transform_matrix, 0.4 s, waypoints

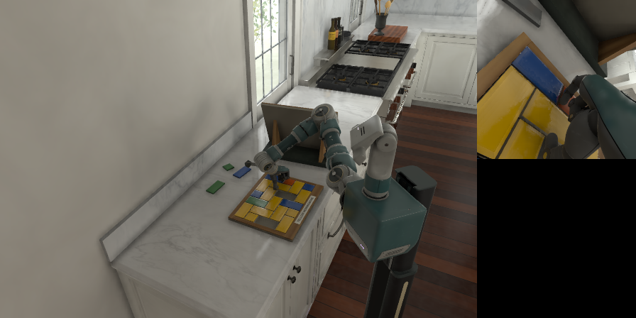R 164 -540 25, -16 17 -97, -71 -70 -1, 29, tips 15 17 108, 16 78 108, 6 45 63, -10 43 56, -22 42 51. Base. Camera 660 753 1110, -19 -81 -55, -96 27 -6
matrix: 0.681 -0.715 -0.161 0.164 -0.693 -0.699 0.174 -0.540 -0.238 -0.007 -0.971 0.025; gripper: 0.029; thumb: 0.015 0.017 0.108; index: 0.016 0.078 0.108; middle: 0.006 0.045 0.063; ring: -0.010 0.043 0.056; little: -0.022 0.042 0.051
base: 0.000 0.000 0.000

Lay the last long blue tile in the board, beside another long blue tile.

matrix: 0.739 -0.653 -0.164 0.170 -0.635 -0.757 0.155 -0.552 -0.226 -0.011 -0.974 0.058; gripper: 0.034; thumb: 0.015 0.013 0.109; index: 0.015 0.080 0.110; middle: 0.006 0.044 0.072; ring: -0.010 0.041 0.062; little: -0.021 0.040 0.057
